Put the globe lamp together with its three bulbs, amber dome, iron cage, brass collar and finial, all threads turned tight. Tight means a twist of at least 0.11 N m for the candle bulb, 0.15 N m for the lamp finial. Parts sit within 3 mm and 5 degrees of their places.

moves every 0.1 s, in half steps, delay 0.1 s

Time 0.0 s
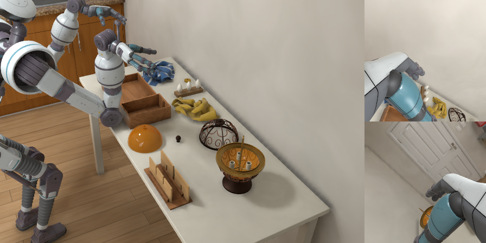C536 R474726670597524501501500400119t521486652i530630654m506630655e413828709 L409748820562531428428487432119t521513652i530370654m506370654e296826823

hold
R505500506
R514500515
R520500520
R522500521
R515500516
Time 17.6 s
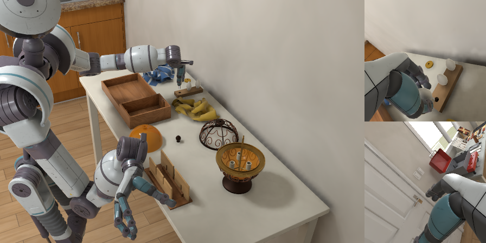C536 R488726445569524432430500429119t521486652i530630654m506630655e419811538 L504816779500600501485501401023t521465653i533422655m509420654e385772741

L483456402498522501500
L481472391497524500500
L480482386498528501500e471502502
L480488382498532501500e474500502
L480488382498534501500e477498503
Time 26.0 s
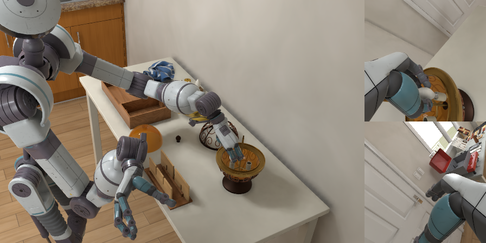C536 R488726445569524432430500429119t521486652i530630654m506630655e419811538 L564800597534592517457499590023t521463652i534419654m509420653e457769689

L498500504498566501500t501492498i499504499m500503499
L498500501498534501500t501500500i500499500m500501500
Lt500501500m500499500
Li500499500
Lt501500500i500499500m500499500
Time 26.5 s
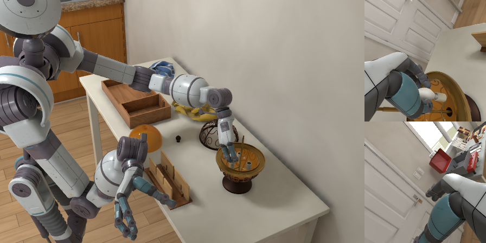C536 R488726445569524432430500429119t521486652i530630654m506630655e419811538 L564800597538593500500500600025t520465653i534418654m509419654e460764691

Lt501500500m500499500
L500500497500482500500e490524490
L501500494501450502500e478546482
L499500493500424503500
L502494493500412500500
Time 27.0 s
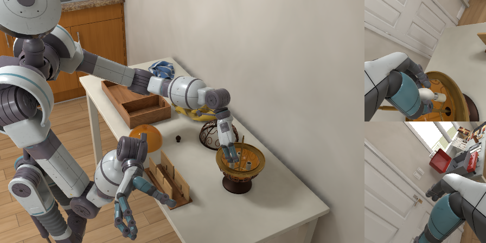C536 R488726445569524432430500429119t521486652i530630654m506630655e419811538 L564800597537593503492500600027t521466653i534418654m509417654e458768689

L505492494502408499500
L505498494502408499500
L506498495502406499500t500499501i500501501m500499501
L506500495502404499500t500497501i500503501
L506498495502414499500t501497500i499501500m500501500
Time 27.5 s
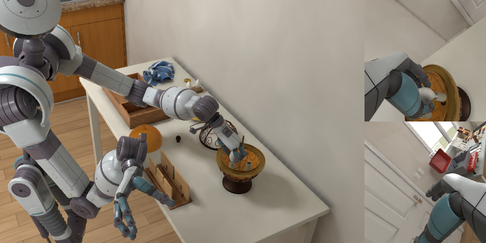C536 R488726445569524432430500429119t521486652i530630654m506630655e419811538 L564800597520593529419499559028t521465653i534417654m509417654e457777676

L505498496503448498500t501491497i499503498m500505498
L503500500503492498500t502485495i499506497m500508497
L498502504502542496500t502485495
L495502506500576497500t502485496i499505499
L495502506500592497500
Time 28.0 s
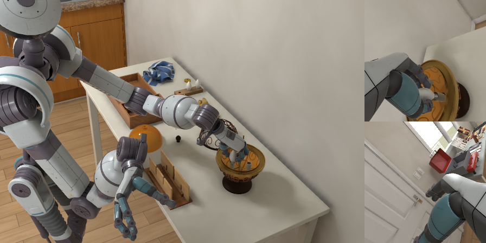C536 R488726445569524432430500429119t521486652i530630654m506630655e419811538 L564800596513593535407499536023t521463653i534420653m509420653e458778668

L496502508499594498500
L498500507498592501500
L498500507498590501500
L499500506498588501500
L499500506497584500500t501489497i500504499m500505498
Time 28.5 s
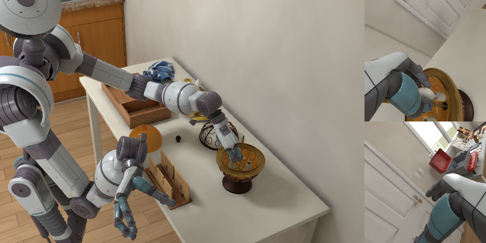C536 R488726445569524432430500429119t521486652i530630654m506630655e419811538 L564800597534593516461499592023t521463652i533419654m509419654e457771687

L500500503497556500500t500496499i500502500m500502500
Lt500501500i500499500m500499500
hold
L499500498501500502500i500498500m500499500
Lt501499500m500499500
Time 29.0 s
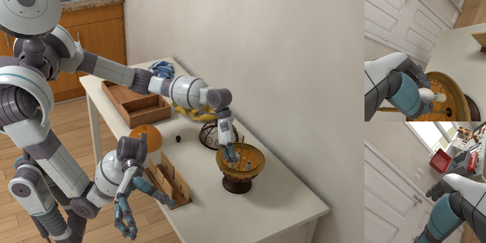C536 R488726445569524432430500429119t521486652i530630654m506630655e419811538 L564800597537593500500500600026t521465653i534419654m509418654e459767689

L500498500500496500500i499500500
L500498497500468500500i500501500
L502498496500438500500
L499498493500418500500
L501498492500412500500t501499499
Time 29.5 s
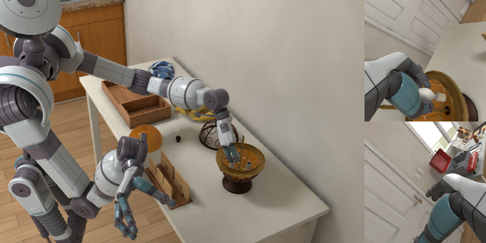C536 R488726445569524432430500429119t521486652i530630654m506630655e419811538 L564800597536593506486500599027t521466653i533418654m509417654e458768690

L504496492500408500500m500501500e494538444
L508498494500406500500t500501500i500498500m500499500
L509500495502406499500t500503501m500503501
L506500495502406499500m500504501
L504500495502428499500i500499500
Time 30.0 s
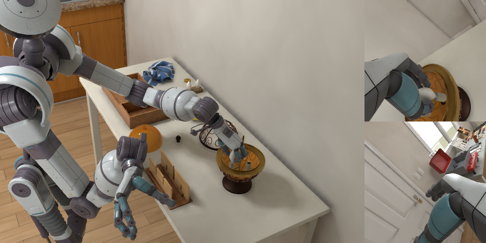C536 R488726445569524432430500429119t521486652i530630654m506630655e419811538 L564800597518593530416499554029t521466653i534417654m509417654e457776675

L502500496503464498500t500495499i500502500m500501499
L500502503503512498500t501488497i499505499m500503497
L494504505503556498500t501482496i499508499m500506497
L493504508502584499500t501485497i499506499
L493502508499594498500t501485497m499507498
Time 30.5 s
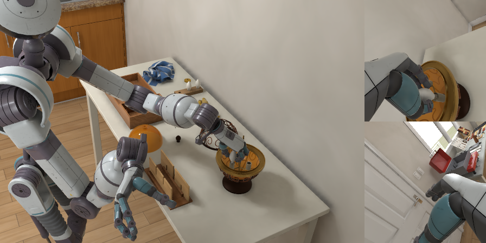C536 R488726445569524432430500429119t521486652i530630654m506630655e419811538 L564800596515593534409500541024t522464652i533420654m509420654e458778670

L496502508497594500500i499506498m499508497
L498502507498592501500
L498502507498590501500t500487496
L501502507498588501500
L501500504497574500500
